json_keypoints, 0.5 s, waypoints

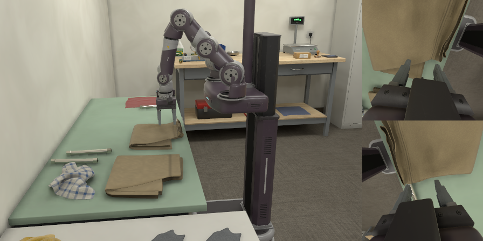R 357 -71 250, 1 1 -100, 100 1 1, 61. L 357 96 244, -1 0 -100, -100 1 1, 61. Base. Camera 387 1591 759, -6 -94 -32, -100 7 -2
{"right": {"points": [355.7, -71.4, 370.0, 316.2, -70.9, 249.6, 397.6, -70.5, 250.4]}, "left": {"points": [358.3, 95.8, 363.8, 316.2, 96.0, 244.2, 397.6, 95.6, 243.3]}, "base": [0.0, 0.0, 0.000]}

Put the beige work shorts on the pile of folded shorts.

{"right": {"points": [477.2, -69.2, 367.5, 436.4, -68.8, 246.9, 521.8, -68.5, 248.2]}, "left": {"points": [484.0, 147.2, 362.4, 440.6, 147.7, 242.7, 526.0, 147.2, 242.2]}, "base": [0.2, 0.0, 0.000]}
